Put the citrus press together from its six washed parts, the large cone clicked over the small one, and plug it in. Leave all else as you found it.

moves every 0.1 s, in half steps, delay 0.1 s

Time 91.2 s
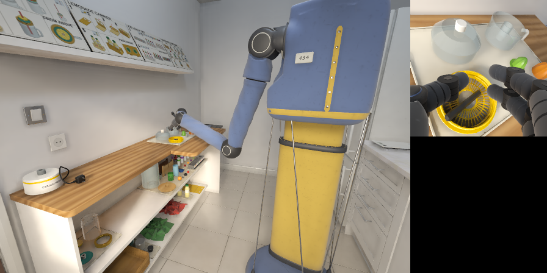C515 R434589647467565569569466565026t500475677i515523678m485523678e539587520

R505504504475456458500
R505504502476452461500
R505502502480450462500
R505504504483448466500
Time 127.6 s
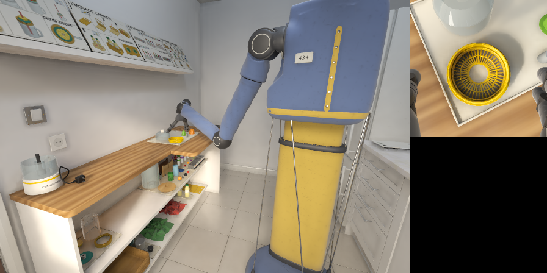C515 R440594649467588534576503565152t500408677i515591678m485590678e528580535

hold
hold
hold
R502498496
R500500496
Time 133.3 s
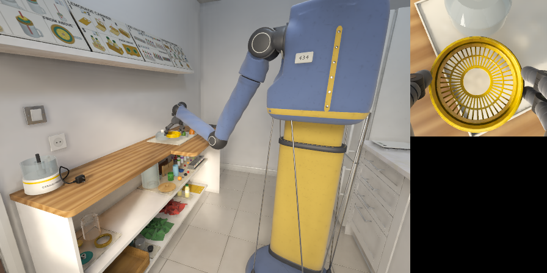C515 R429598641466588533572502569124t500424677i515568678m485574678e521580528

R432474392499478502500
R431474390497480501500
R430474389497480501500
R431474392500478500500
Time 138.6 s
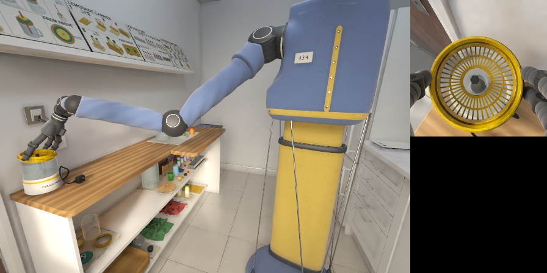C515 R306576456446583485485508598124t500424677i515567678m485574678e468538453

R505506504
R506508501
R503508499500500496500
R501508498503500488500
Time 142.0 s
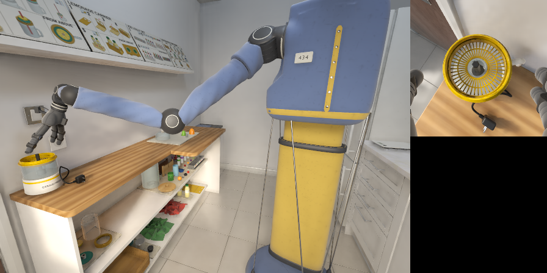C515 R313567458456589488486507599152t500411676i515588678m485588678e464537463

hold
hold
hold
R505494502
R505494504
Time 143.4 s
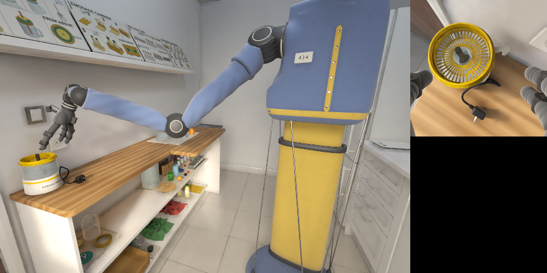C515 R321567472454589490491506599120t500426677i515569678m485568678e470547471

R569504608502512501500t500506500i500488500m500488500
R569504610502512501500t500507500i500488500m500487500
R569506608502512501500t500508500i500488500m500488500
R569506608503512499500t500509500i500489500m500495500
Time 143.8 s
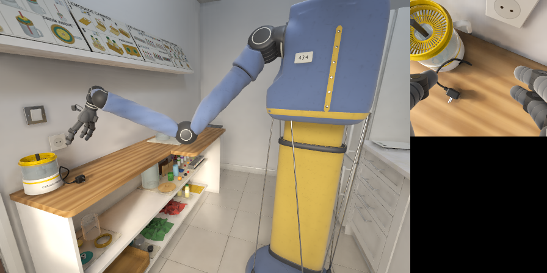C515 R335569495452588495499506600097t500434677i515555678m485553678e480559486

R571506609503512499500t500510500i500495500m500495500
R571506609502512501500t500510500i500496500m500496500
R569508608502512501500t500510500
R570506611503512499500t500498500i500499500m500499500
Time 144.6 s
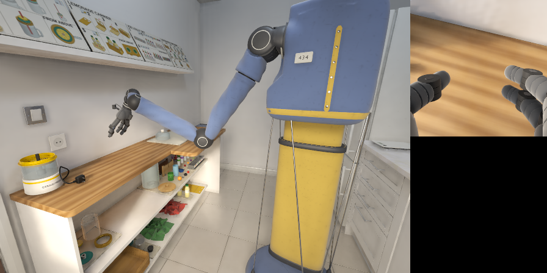C515 R364572542450586505516503599074t500449677i515546678m485546678e501573512

R570506611502514501500m500502500
R570506611502514501500i500501500
R570508613503514499500
R570508613504512500500
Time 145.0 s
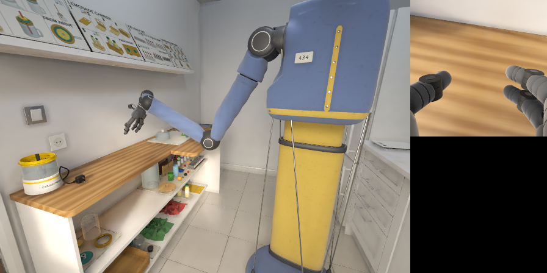C515 R379574566450586510525503597074t500450677i515547678m485547678e510577518

R569506610504512502500
R570506611504514502500
R569506608502514501500
R570508611502512501500
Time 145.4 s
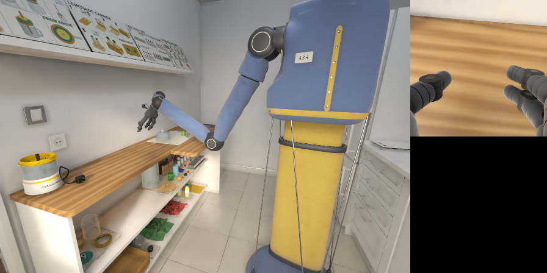C515 R393576589450585516533502594074t500450677i515547678m485547678e515579520

R570506611504512502500
R570506611504514502500
R569506610504514500500
R569506610504514500500
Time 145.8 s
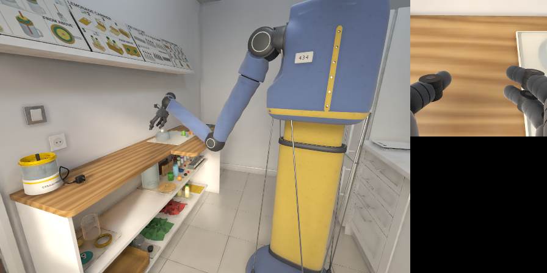C515 R407578613450584521541501591074t500450677i515547678m485547678e515579520

R569506610504514502500
R569506608502514501500
R569508608502514501500
R569506610504512502500
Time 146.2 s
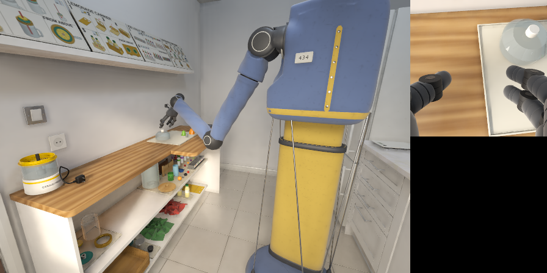C515 R422579636452583526549501587074t500450677i515547678m485547678e511576523

R569506610504514502500
R568508608504516500500
R569508608504518502500
R569508608504522502500
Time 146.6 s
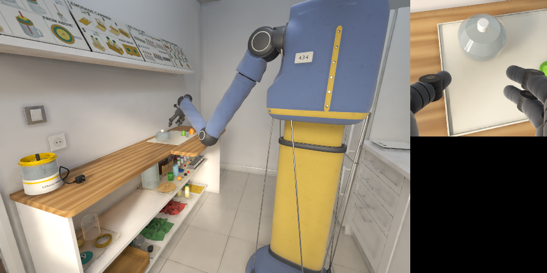C515 R436581660453582532558501582074t500450677i515547678m485547678e504571528

R565510604504522502500
R565512604503520499500
R560512600501518498500
R561514598501518498500
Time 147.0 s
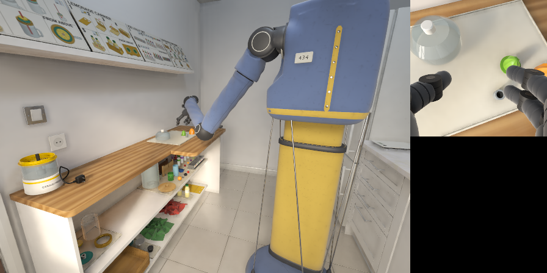C515 R450584682457582539568501573074t500450677i515547678m485547678e500565538

R558514594499518497500
R558518594498520495500
R556520594498526495500
R552522589497528497500
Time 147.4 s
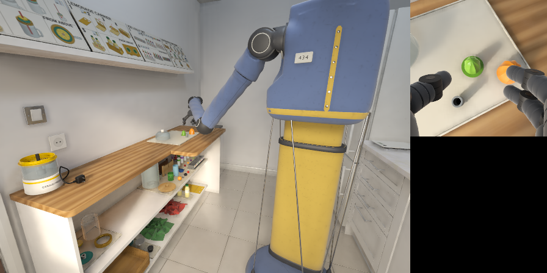C515 R462589703465583543578501562074t500450677i515547678m485547678e501559552

R543522574497526497500
R533516554500522496500
R517508525
R504498506501504498500
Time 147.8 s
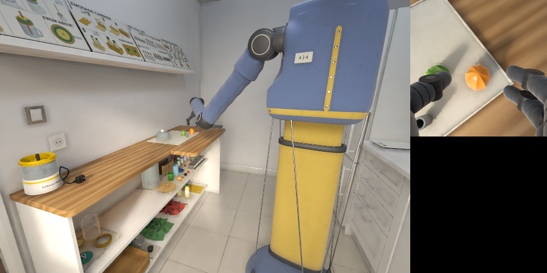C515 R470593715473585546586500551074t500450677i515547678m485547678e502554562

hold
hold
hold
hold
R500498496
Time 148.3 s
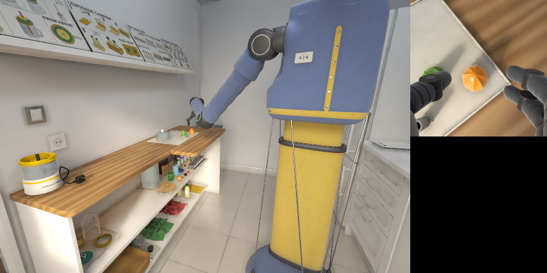C515 R470593716474585546587500550074t500450677i515547678m485547678e502554562

R497498492
hold
hold
hold
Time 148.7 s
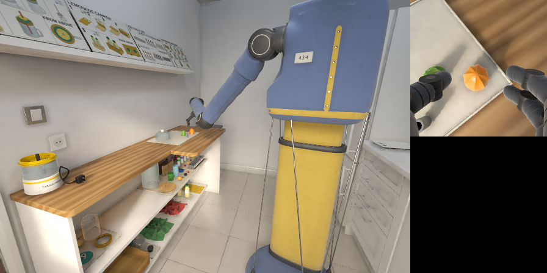C515 R470593715474585546587500550074t500450677i515547678m485547678e502554561

R496518500
R492540503
R489552504e496498500
R490552507e507504503
R495546506e514506504
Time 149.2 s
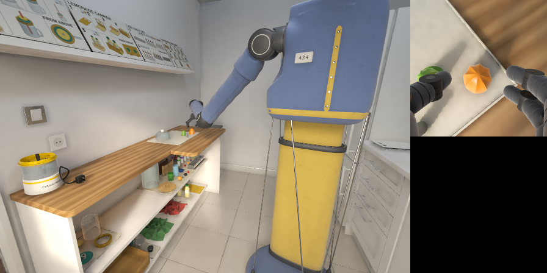C515 R468602716474585546586500550074t500450677i515547678m485547678e502555561

R496534505e515506507
R498526504e515506507
R499522502e512504508
R500510500
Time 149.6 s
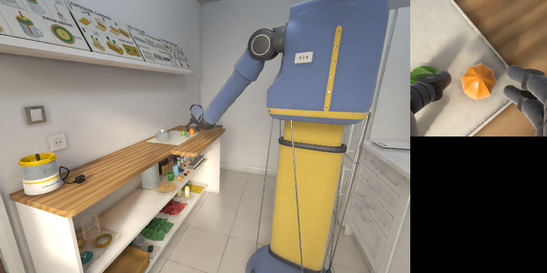C515 R466610718474585546587500550074t500450677i515547678m485547678e505556561

hold
hold
hold
hold
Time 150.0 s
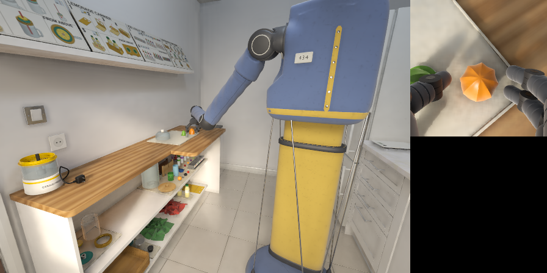C515 R466611718473585546586500550074t500450677i515547678m485547678e505557561

hold
R503494499
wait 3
R500498496t500505499i500495500m500495500
R498498495
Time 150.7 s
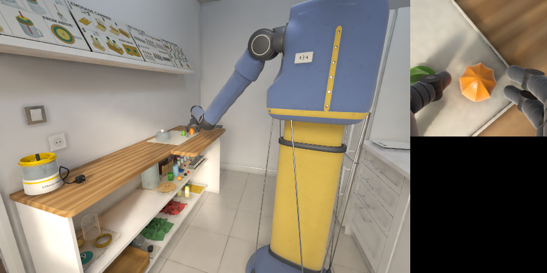C515 R467611718473585546586500550074t500451677i515547678m485547678e505557561

Rt500505500i500495500m500495500
Rt500505500i500495500m500495500
Rt500505500i500495500m500495500
Rt500505500i500495500m500495500
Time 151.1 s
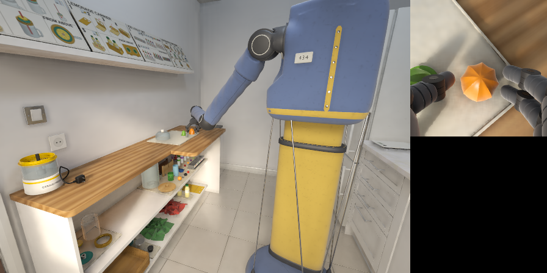C515 R466612718473585546586500550062t500457676i515541678m485541678e505557561

Rt500505500i500495500m500495500
Rt500505500i500495500m500495500
Rt500505500i500495500m500495500
Rt500500501i500495500m500499500
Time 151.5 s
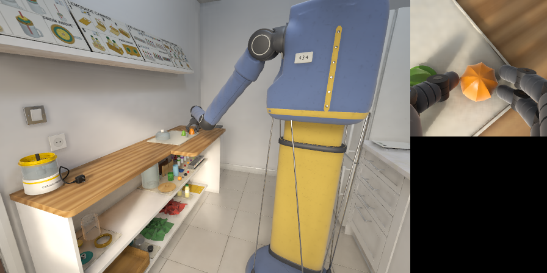C515 R466612718473585546586500550051t500463676i515535678m485537678e505557561

Rt500499500i500495500m500501500
Ri500495500
Ri500499500
Rt500505499i500499499m500497499
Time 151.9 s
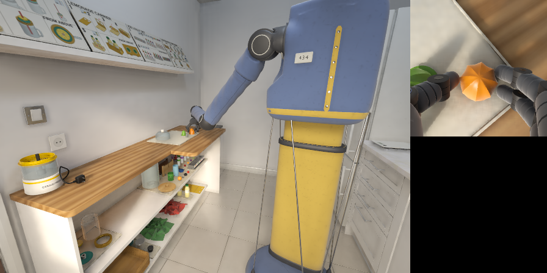C515 R466612718473585546586500550050t500462677i515531678m485537678e505557561

Rt500508499i500497499m500494499
Rt500510498i500495499m500493499
Ri500494499
Rm500493499
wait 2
R500476496
R499456493
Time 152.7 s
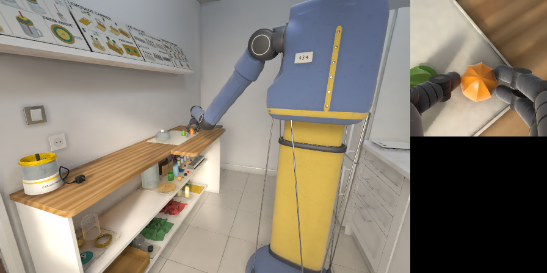C515 R466610718473585546586500550047t500464676i515531678m485536678e505557561

R492446479
R483452459
R474458440
R470468430
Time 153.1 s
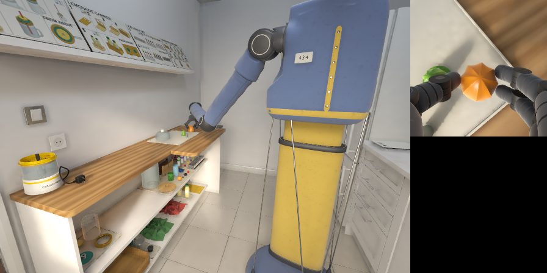C515 R463601711473584546587500550047t500464676i515531678m485536678e505560556

R469480427
R470488430
R474494442
R480496456
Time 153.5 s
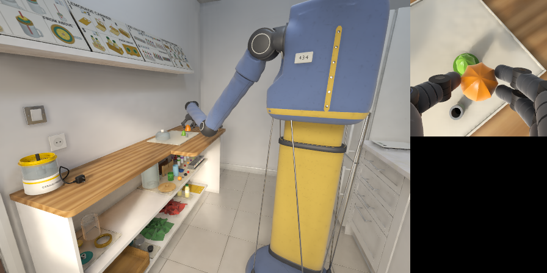C515 R457598697474584547587499550047t500464676i515531678m485536678e507566547

R490498474
hold
hold
hold
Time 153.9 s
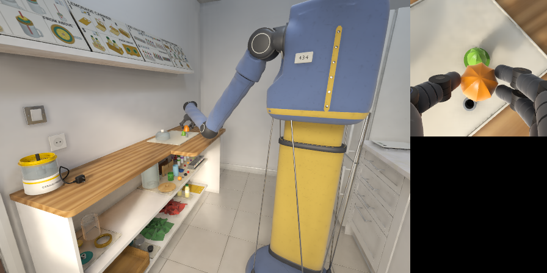C515 R455598694474585546587500550047t500464676i515531678m485536678e507567545

R488498517
R473498536
R465500548
R468508547
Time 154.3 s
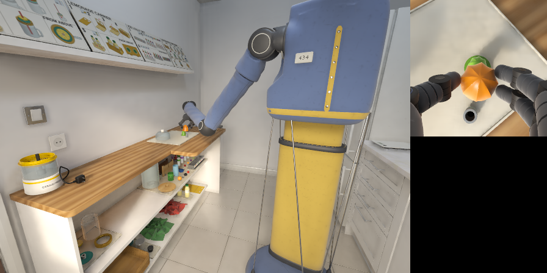C515 R450599701474585546586500550047t500464676i515531678m485536678e503561551

R477522531
R490534513
R499538502
R501532498
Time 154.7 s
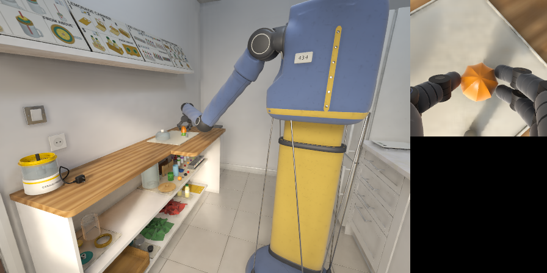C515 R447606705474585546586500550047t500464676i515531678m485536678e500558553

R502526496500502500500
R500520496
R501508498
hold
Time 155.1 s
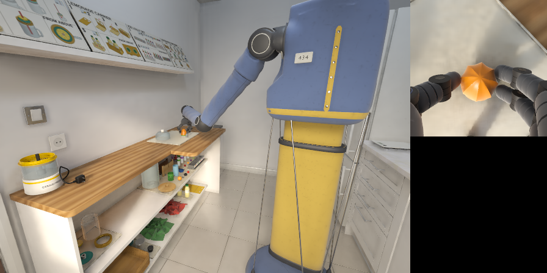C515 R447610705474585546587500550047t500464676i515531678m485536678e499558553

hold
R502498496
hold
R501498498
Rt500516496i500487497m500487497
Rt500527491i500479493m500478494
R501502498t500533488i500474491m500473492
R501506498
R501512498t500533488i500474491m500473492
